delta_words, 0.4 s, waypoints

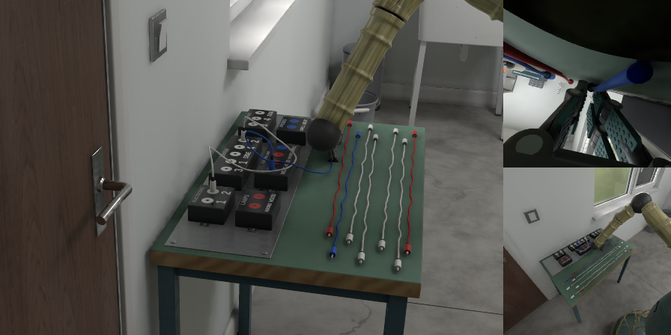R 235 773 2021, 20 31 93, -98 0 21, 12. Camera 802, 1 40 92, 100 -2 0

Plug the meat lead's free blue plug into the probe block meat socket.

R left 1 up 41 tipaway 0 close 12
